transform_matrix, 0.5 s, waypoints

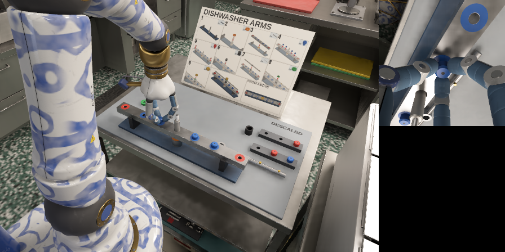R 400 85 99, 0 -1 -100, 100 0 0, 13, tips 0 -13 146, 13 8 146, -13 7 146. Base. Camera -49 -270 598, 64 36 -68, 51 -86 3
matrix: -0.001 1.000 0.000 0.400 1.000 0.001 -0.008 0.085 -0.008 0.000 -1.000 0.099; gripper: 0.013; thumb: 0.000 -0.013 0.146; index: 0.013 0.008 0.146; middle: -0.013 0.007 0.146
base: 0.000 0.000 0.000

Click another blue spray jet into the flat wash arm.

matrix: -0.001 1.000 0.001 0.400 1.000 0.001 -0.005 0.085 -0.005 0.001 -1.000 0.095; gripper: 0.000; thumb: 0.000 -0.005 0.143; index: 0.002 0.001 0.141; middle: -0.002 0.002 0.141
base: 0.000 0.000 -0.001
